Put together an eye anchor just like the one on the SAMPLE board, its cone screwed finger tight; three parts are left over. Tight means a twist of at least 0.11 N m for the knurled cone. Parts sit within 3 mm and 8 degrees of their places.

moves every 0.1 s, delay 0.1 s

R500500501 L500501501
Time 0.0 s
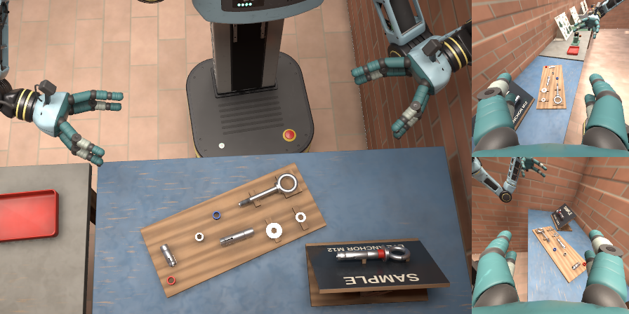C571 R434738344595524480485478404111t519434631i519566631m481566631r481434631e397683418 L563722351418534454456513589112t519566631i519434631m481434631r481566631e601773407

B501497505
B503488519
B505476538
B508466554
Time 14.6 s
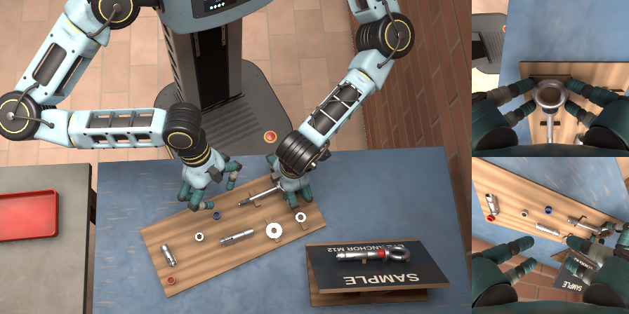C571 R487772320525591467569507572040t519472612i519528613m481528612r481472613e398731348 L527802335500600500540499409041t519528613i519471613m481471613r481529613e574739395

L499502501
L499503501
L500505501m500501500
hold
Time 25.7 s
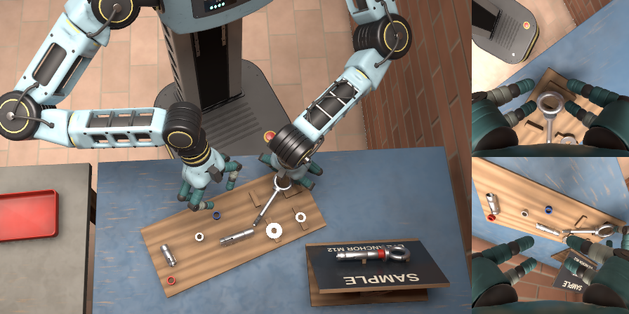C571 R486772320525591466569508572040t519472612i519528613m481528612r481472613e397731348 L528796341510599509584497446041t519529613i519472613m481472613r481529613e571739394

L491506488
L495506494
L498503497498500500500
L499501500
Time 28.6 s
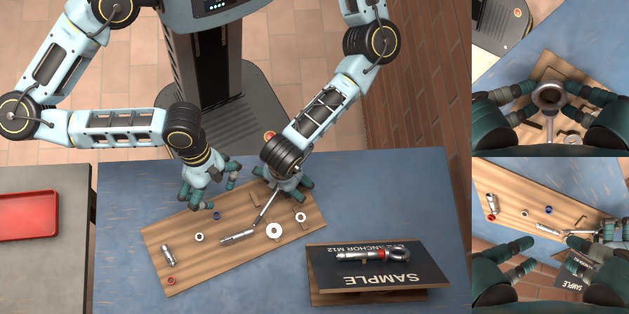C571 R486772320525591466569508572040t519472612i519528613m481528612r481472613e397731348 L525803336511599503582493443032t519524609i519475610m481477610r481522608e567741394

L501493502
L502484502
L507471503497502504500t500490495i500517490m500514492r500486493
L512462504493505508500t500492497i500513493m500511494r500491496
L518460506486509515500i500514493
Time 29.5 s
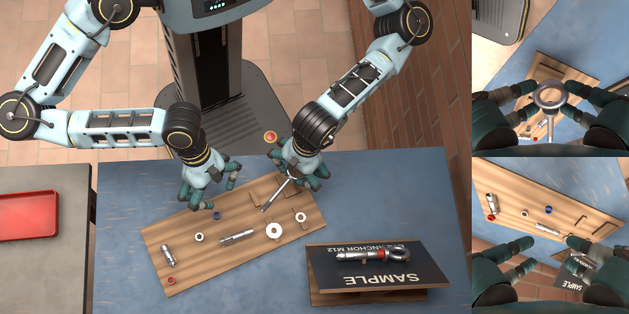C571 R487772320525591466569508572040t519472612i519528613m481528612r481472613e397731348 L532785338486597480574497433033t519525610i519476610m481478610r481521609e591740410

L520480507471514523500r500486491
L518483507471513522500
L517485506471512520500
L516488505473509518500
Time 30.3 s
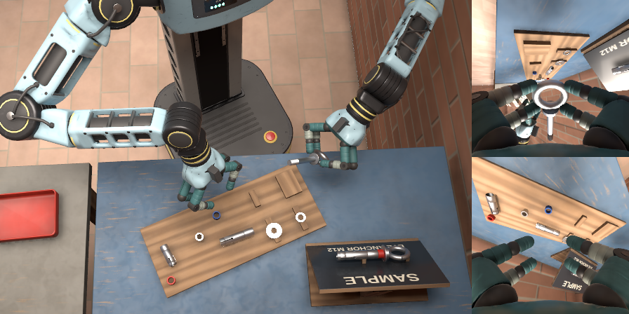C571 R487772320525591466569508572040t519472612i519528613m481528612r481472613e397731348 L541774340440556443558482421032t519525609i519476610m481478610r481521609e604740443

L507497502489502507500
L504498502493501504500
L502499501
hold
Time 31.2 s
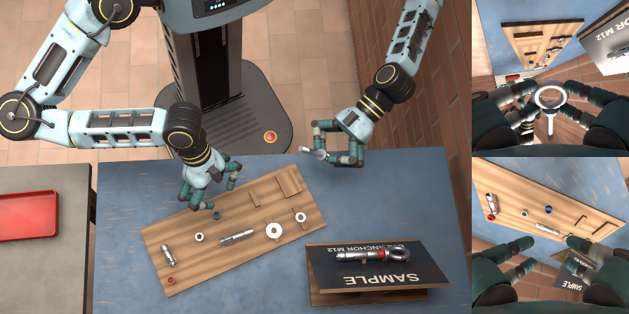C571 R488773319524592468569507572040t519472612i519528613m481528612r481472613e402735346 L543773340435544438558476422032t519524609i519476610m481479610r481521609e603741447

R554528476514500511500
R558530475515500512500 Lm500514492
R558530476516499512500
R553529479515499511500
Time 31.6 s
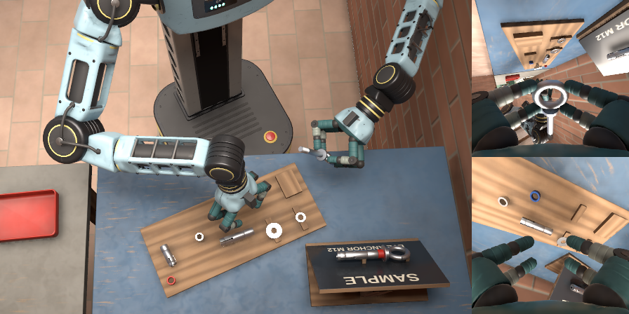C571 R508784310510598486569503573040t519472612i519528613m481528612r481472613e429742338 L543773340435544438558476422032t519525609i519476610m481479609r481521609e603741446

R545527482513499509500
R533523486509500507500
R523518490505500505500
R513512495
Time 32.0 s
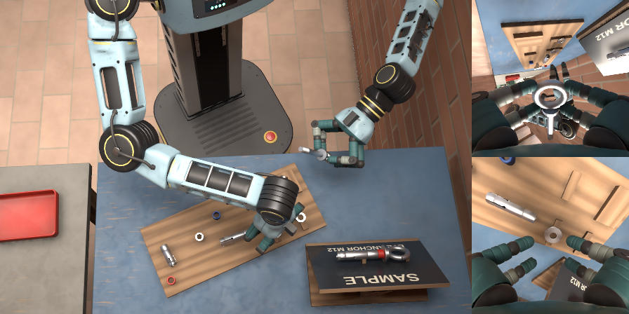C571 R520792306501600499568500573040t519472612i519528613m481528612r481472613e451740337 L543773340435544438558476422032t519525609i519476610m481479609r481521609e603741447

R505506498501500501500
hold
hold
hold
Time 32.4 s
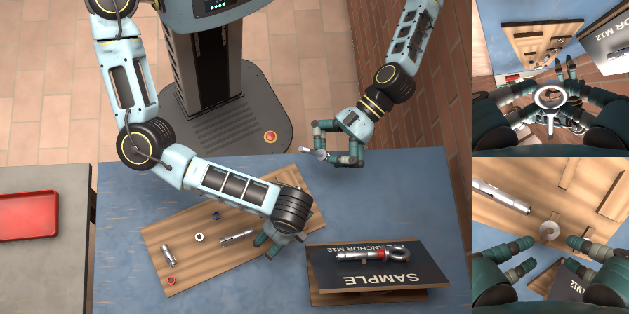C571 R522794305499600501568500574040t519472612i519528613m481528612r481472613e453740338 L543773340435544438558476422032t519525609i519476610m481479609r481521609e603741447

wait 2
R500509500499500499500
R500517500
R500524499
R500525500
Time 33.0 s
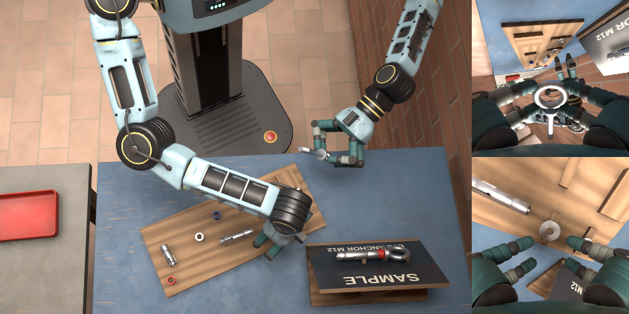C571 R522798304500600500568500574040t519472612i519528613m481528612r481472613e454741338 L543773340435544438558476422032t519525609i519476610m481479609r481521609e603741447

R500523500
R500519500
R499512500
hold
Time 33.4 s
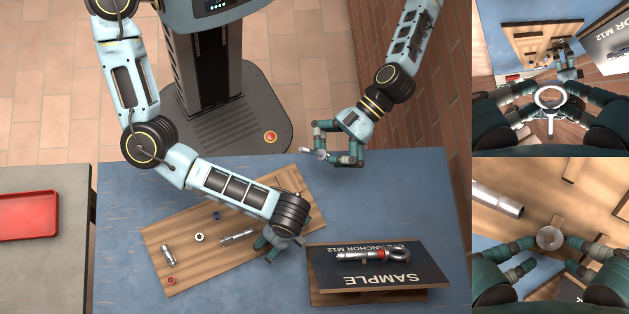C571 R523804304500600500568500574040t519472612i519528613m481528612r481472613e455742340 L543773340435544438558476422032t519525609i519476610m481479609r481521609e603741447

hold
R499502501
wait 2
Rt500509497i500491497m500491497r500508496
hold
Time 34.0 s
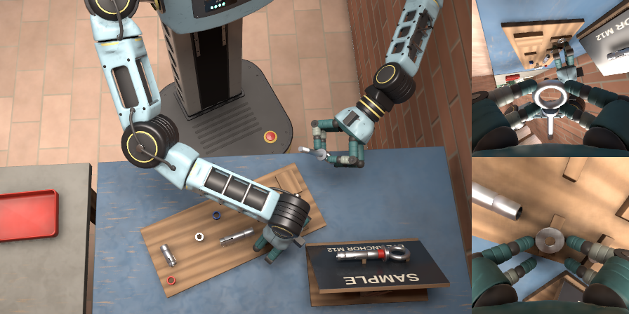C571 R523805304500600500568500574038t519473612i519527612m481527612r481473612e455742340 L543773340435544438558476422032t519525609i519476610m481479609r481521609e603741447

Rt500509497m500491497
Rt500498500i500501500m500503500r500498500
Rt500499499i500497498m500502500r500499500
Rt500501498i500494497m500500499r500501499
Rt500504498m500496498r500504498
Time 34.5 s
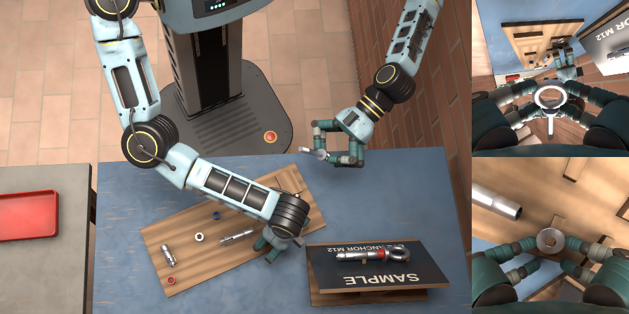C571 R523805304500600500568500574033t519475611i519525611m481522610r481477610e455742340 L543773340435544438558476422032t519525609i519476610m481479609r481521609e603741447

Rt500505496i500493495m500495496r500505496
Ri500493496
Rt500506496i500493495m500497497
Rt500505498m500498499
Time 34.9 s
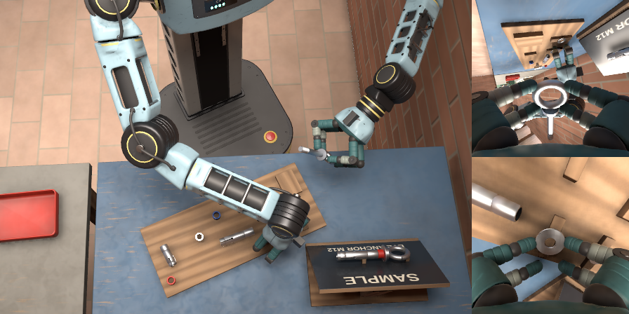C571 R523805304500600500568500574031t519476609i519524610m481517606r481482606e455742340 L543773340435544438558476422032t519525609i519476610m481479609r481521609e603741447

Rr500501500 Li500518488m500513493r500486490
R499498501
R499496501
R499493501
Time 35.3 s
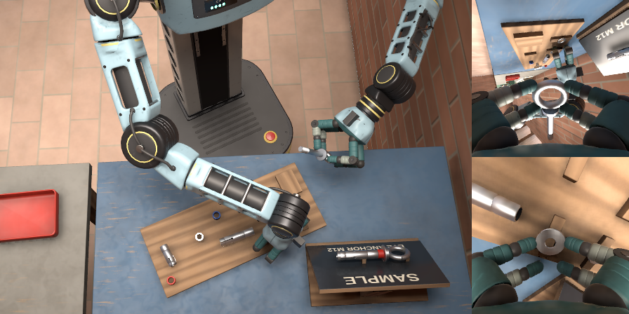C571 R522805304500600500568500574031t519476609i519524609m481516606r481483606e455742340 L543773340435544438558476422032t519524609i519476610m481479610r481521609e603741447

R500490500
R500488500
R500486500
R499486501
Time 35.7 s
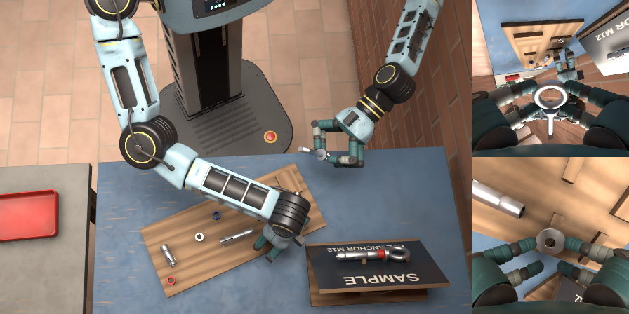C571 R523801304500600500568500573031t519476609i519524609m481516606r481483606e454741339 L543773340435544438558476422032t519524609i519476610m481479610r481521609e603741447

R499486501
R499490501
hold
hold
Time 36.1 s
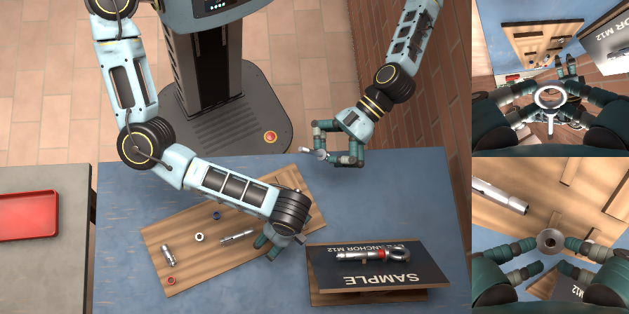C571 R523797304500600500568500574031t519476609i519524609m481516606r481483606e454740338 L543773340435544438558476422032t519524609i519476610m481479610r481521609e603741447

hold
hold
R492489500500500499500
R484475501500500497500
R478459505502500493500
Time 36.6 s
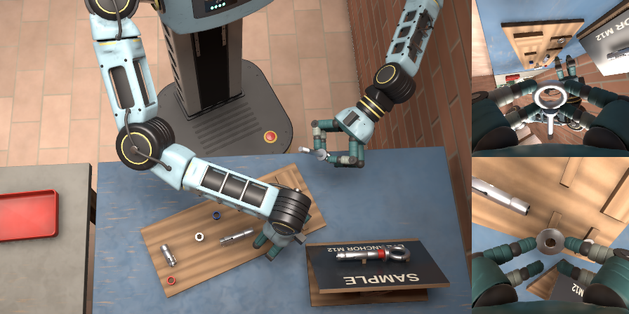C571 R521794304501600500568499573031t519476609i519524609m481516606r481483606e451740337 L543773340435544438558476422032t519524609i519476610m481479610r481521609e603741447

R477448511504500489500
R481442517505500485500
R487440522506500482500
R493441527507500481500
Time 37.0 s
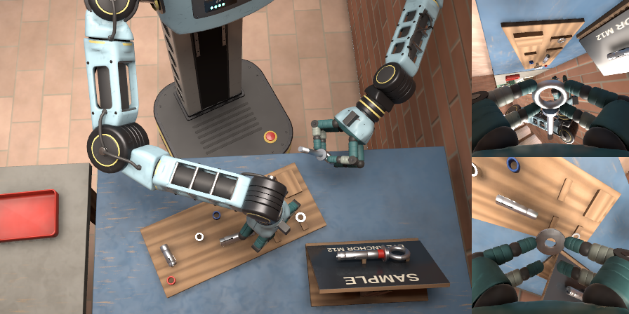C571 R515776308517599503567486573031t519476609i519524609m481516606r481483606e437739336 L543773340435544438558476422032t519524609i519476610m481479610r481521609e603741447

R498442531508499479500
R504444534508499479500
R510447536508499479500
R518452538507499480500
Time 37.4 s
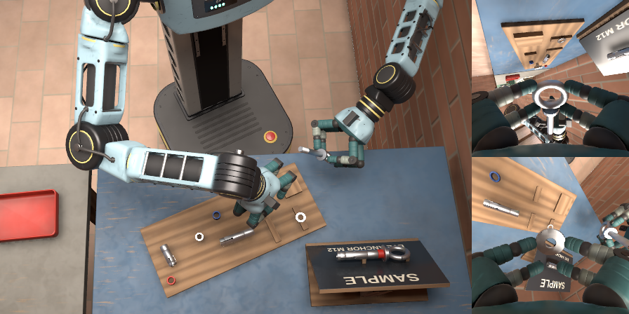C571 R516757319539591511561466572031t519476609i519524609m481516606r481483606e429739337 L543773340435544438558476422032t519524609i519476610m481479610r481521609e603741447

R525459538507499482500e509508504
R531471535505499487500e519508503
R533483529504500492500
R530494521
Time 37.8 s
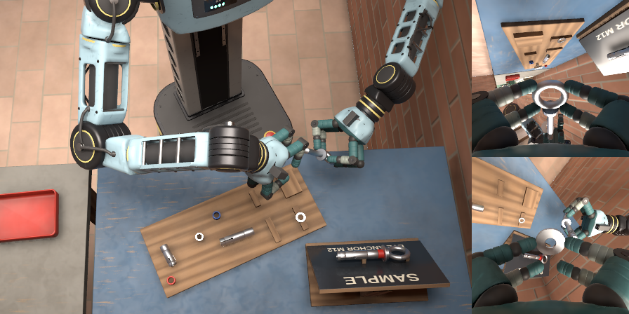C571 R526746330553583516554452570031t519476609i519524609m481516606r481483606e434741337 L543773340435544438558476422032t519524609i519476610m481479610r481521609e603741447

R525501514
R515502508
hold
hold
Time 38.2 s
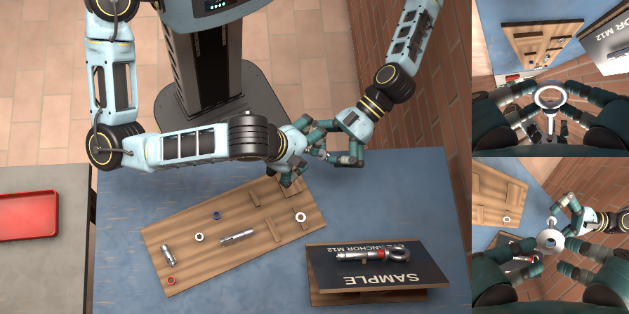C571 R532746334554582517553451569031t519476609i519524609m481516606r481483606e439742337 L543773340435544438558476422032t519524609i519476610m481479610r481521609e603741447

hold
R502504501501499499500
R506508501
R509512502502499499500
R510514503
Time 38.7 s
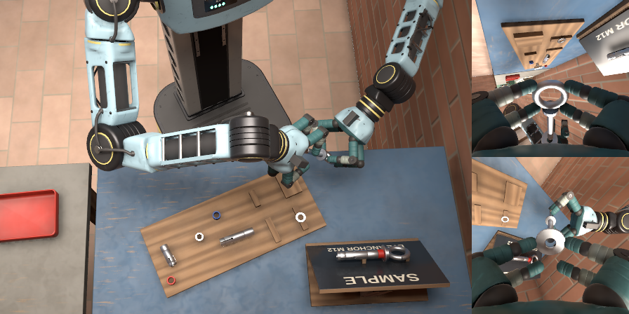C571 R533747334555582518552450569031t519476609i519524609m481516606r481483606e440743338 L543773340435544438558476422032t519524609i519476610m481479610r481521609e603741447

R511517504
R511518505
R511518505
R510517505
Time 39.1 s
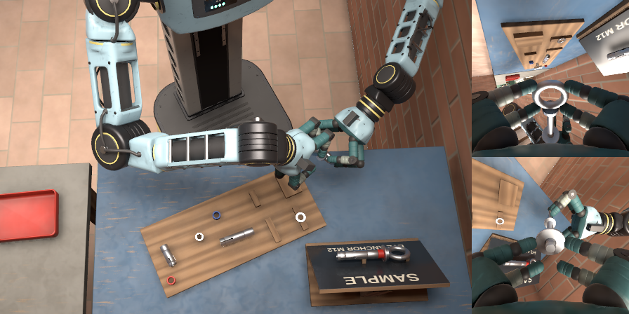C571 R537752335555581519552449568031t519476609i519524609m481516606r481483606e442745339 L543773340435544438558476422032t519524609i519476610m481479610r481521609e603741447

R510516504
R509514504
R505510503
hold
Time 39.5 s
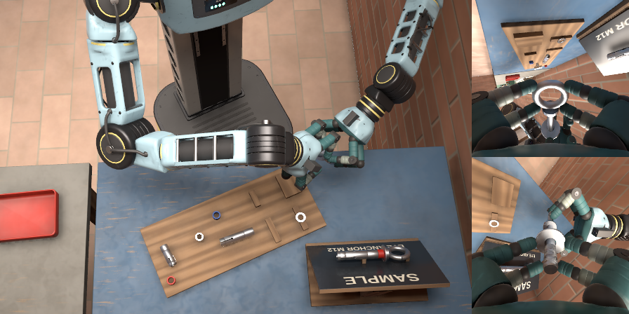C571 R541758336555581519552449568031t519476609i519524609m481516606r481483606e443746341 L543773340435544438558476422032t519524609i519476610m481479610r481521609e603741447

hold
hold
Rt500504498i500494498
R500500501t500501499i500498499
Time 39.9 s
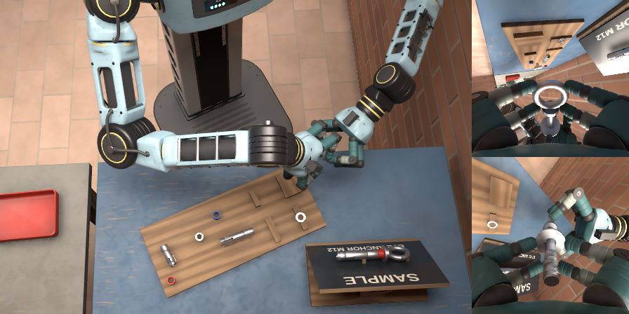C571 R541758336555581519552449568031t519476609i519524609m481516606r481483606e443746341 L543773340435544438558476422032t519524609i519476610m481479610r481521609e603741447

Rt500499500i500501500m500501500r500499500
Rt500498501i500502501m500503500r500497500
Rt500497503i500503503m500505501r500495501
Rt500495505i500505505m500509505r500492505
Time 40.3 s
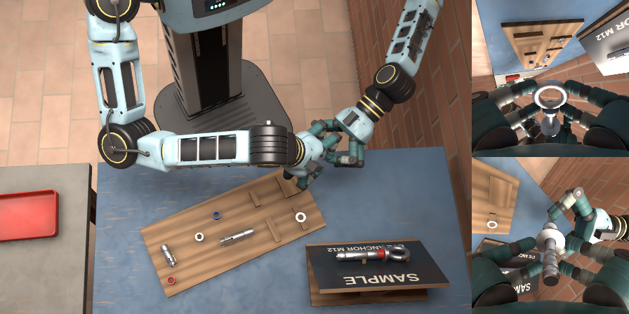C571 R541758336555581519552449568036t519474610i519526610m481519606r481481606e443746341 L543773340435544438558476422032t519524609i519476610m481479610r481521609e603741447

Rt500495504i500505504m500508505r500492505
Rt500499501i500501501m500507505r500494505
R497498500t500501499i500499499r500496503
R489486498 Lm500513494r500485489
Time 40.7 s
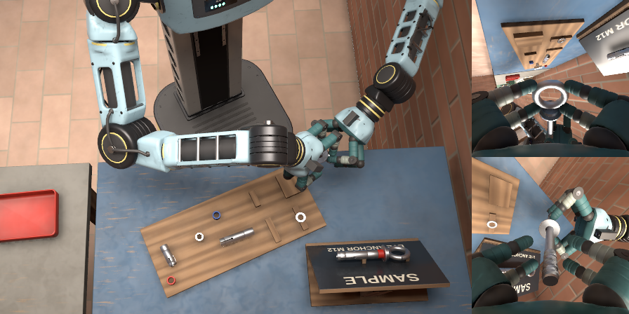C571 R541758336555581519552449568042t519471613i519529613m481527611r481473612e443746341 L543773340435544438558476422032t519524609i519476610m481479610r481521609e603741447

R479473493
R466467486499501501500
R456472479498502502500
R449488471497506505500
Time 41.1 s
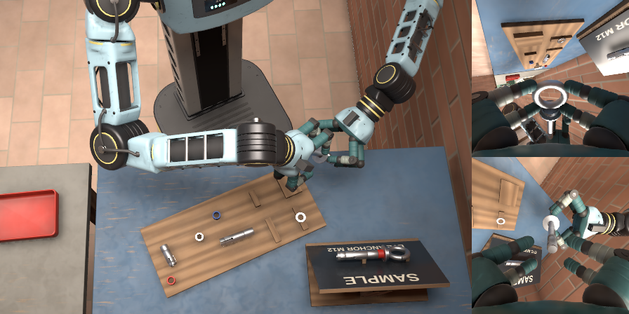C571 R532749332555582517553450568040t519472612i519528613m481527612r481472612e438743338 L543773340435544438558476422032t519524609i519476610m481478610r481521609e603741447

R446505465496509508500
R445518461495512510500e461496504
R445524460494514511500
R446528460493515512500
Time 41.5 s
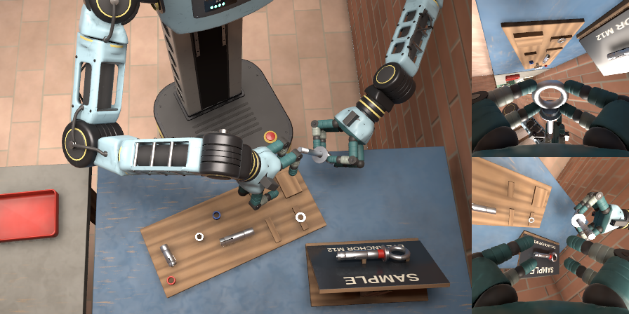C571 R515752320549587507565458564040t519472612i519528613m481527612r481472612e424741339 L543773340435544438558476422032t519524609i519476610m481478610r481521609e603741447

R447529460492516512500
R447530460491516511500
R448532460491517511500
R448533460490517510500
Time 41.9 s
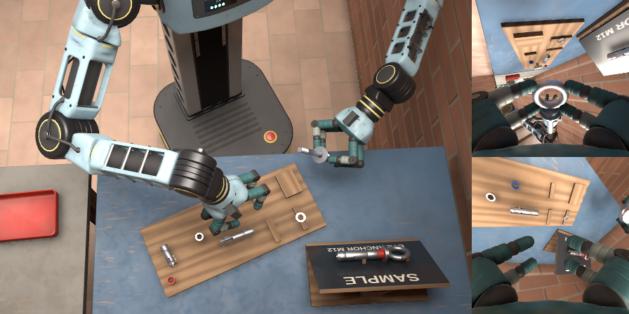C571 R495764304536593489582474552040t519472612i519528613m481527612r481472612e412739342 L543773340435544438558476422032t519524609i519476610m481478610r481521609e603741447

R449534461490517510500
R450534461490517509500
R451535461490517509500
R452536461489517508500
